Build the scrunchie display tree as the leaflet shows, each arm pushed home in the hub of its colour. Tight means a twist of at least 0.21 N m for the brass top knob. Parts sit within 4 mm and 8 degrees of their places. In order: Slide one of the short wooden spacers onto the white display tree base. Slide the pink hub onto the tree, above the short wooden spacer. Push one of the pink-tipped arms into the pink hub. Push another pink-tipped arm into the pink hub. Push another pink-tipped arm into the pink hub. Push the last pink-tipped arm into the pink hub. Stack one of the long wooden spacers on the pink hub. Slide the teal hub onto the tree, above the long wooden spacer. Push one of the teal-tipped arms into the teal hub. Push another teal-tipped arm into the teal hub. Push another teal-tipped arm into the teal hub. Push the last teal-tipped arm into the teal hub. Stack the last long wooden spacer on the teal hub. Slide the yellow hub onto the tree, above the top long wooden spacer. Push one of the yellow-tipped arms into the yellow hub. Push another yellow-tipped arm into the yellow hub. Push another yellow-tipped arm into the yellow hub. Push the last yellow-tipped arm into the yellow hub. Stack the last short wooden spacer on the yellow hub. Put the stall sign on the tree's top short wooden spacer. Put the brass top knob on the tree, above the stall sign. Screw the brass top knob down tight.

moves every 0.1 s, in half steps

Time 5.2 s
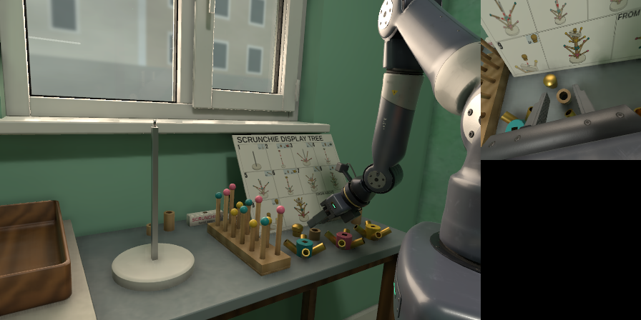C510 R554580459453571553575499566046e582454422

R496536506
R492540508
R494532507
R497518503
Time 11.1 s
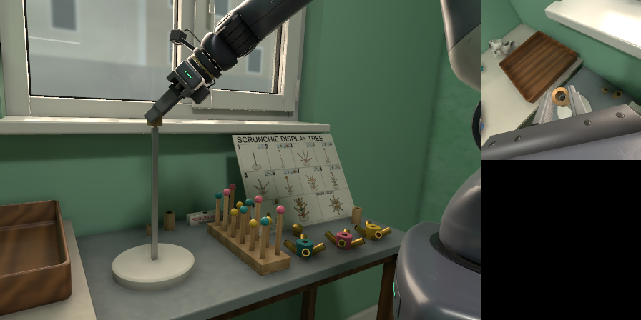C510 R455511409429571501501500600029e553421369

R503524501
R502534499
R502556499
R502576499
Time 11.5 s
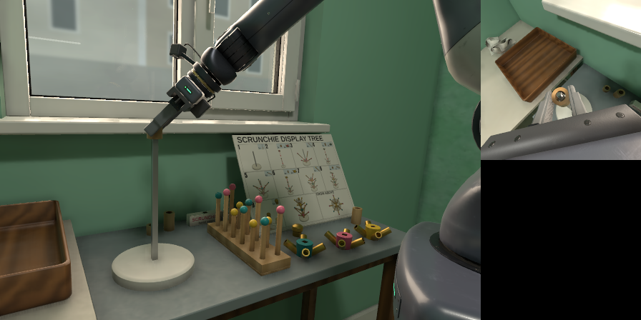C510 R455520409429571501501500600029e549424371

R502592499
R502600499
R501602502
R501602502
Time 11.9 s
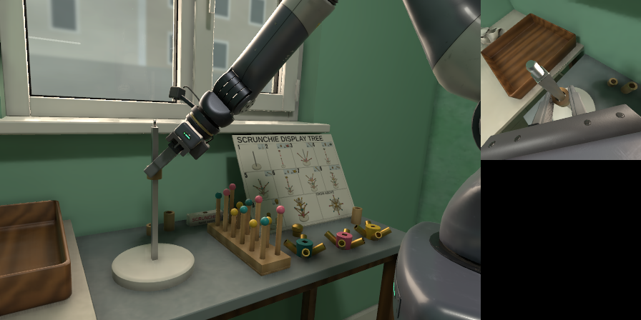C510 R454538409429571501501500600029e538433379

R503602501
R502602499
R502602499
R502598499
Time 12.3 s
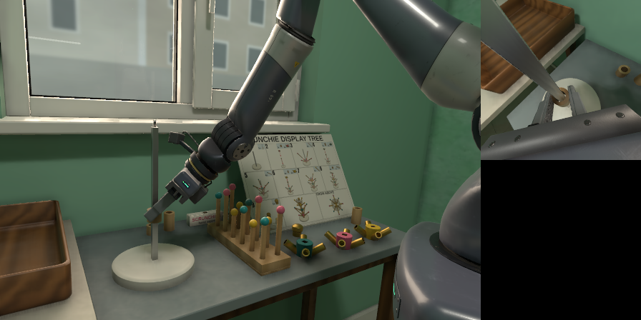C510 R454561409430571501501500600029e527447387

R502590499
R500578500
R502556499
R502530499
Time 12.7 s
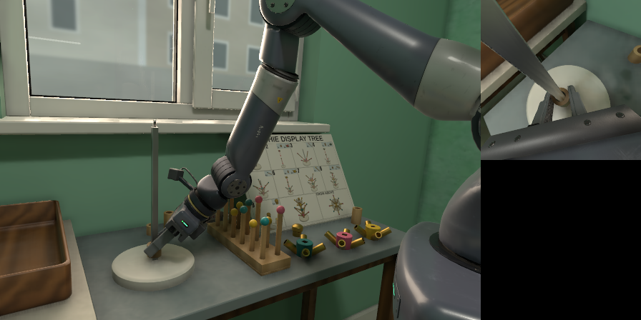C510 R454581409429571501501500600029e520460392

R503510501
R503502501
hold
hold
R502500499500500500529
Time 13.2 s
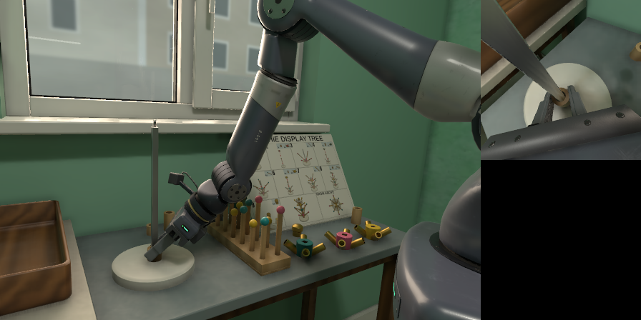C510 R454583409429571501501500600029e519462392

hold
hold
hold
hold
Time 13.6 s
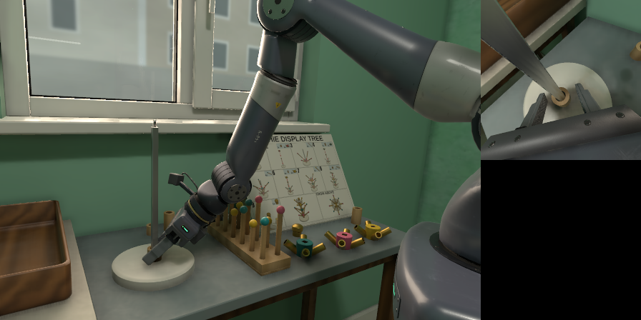C510 R454583409429571501501500600055e519462392

hold
R509494500
R524488500
R548478500
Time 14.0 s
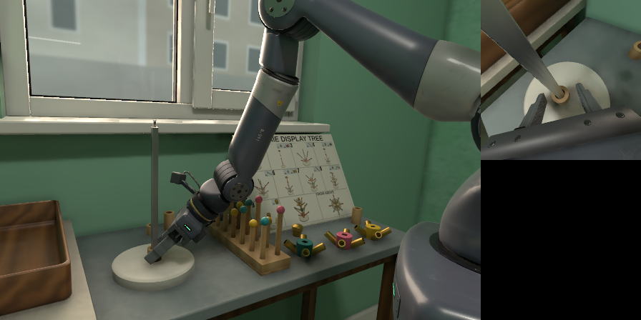C510 R457582409430571501501500600058e520460393

R570468500500498500500
R587456503500496500500
R596444510500494500500
R599438517500492500500
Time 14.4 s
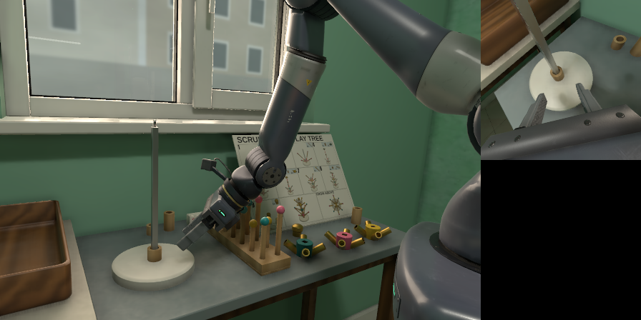C510 R474573410430571499499499600058e532450396

R599436522500492500500
R599438526499492498500
R601442530499490498500
R604446533500488500500
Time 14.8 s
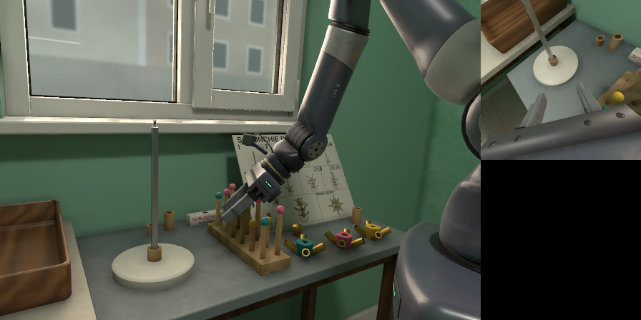C510 R496560416430571495492499600058e551437398

R605452534500488500500
R606460536499490498500
R608466542499490498500
R609478544500488500500
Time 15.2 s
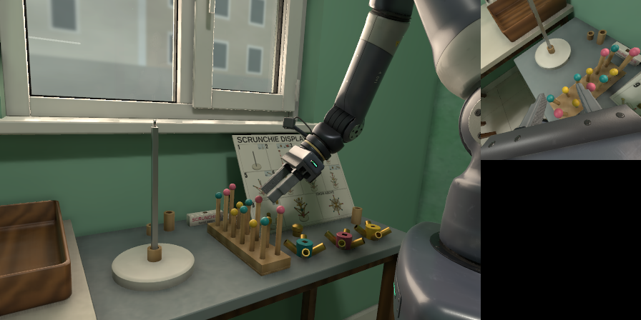C510 R518551424431571490485499599058e569431399

R610488545500488500500
R611502547499488498500
R609514548499488498500
R605528550500490500500
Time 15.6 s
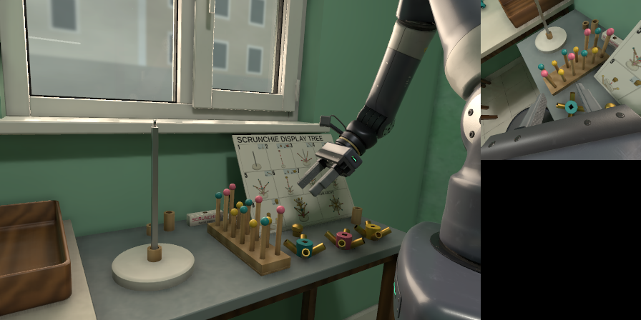C510 R542550434432571483476500597058e584434405

R602544549500490500500
R595558546500490500500
R584570542500492500500
R570576535500494500500
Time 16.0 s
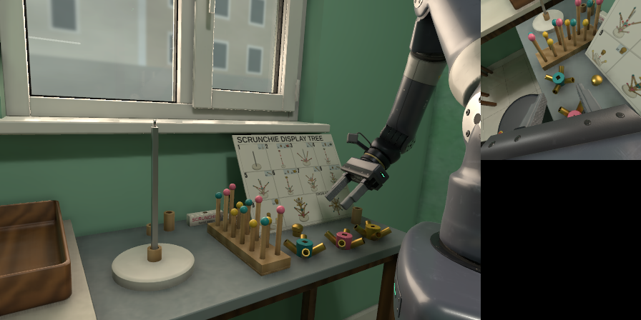C510 R562562444433571479469500595058e596447416

R556580528500494500500
R536568517
R517550508502498499500
R503530503
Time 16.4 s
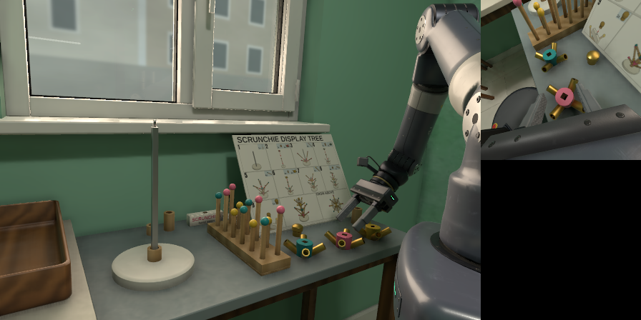C510 R571575448433570476466500594058e603460424

hold
hold
hold
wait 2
R497498499
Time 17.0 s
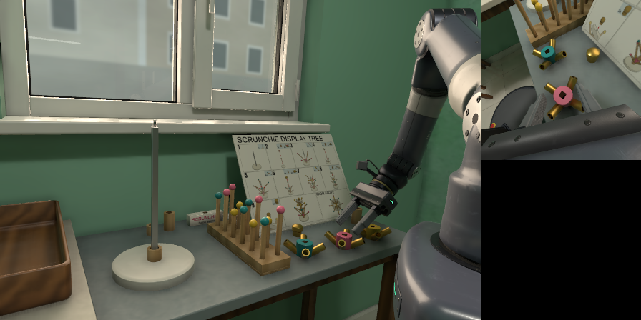C510 R571578448433571477466499594058e603461425

R497498497
hold
hold
hold
R497514497
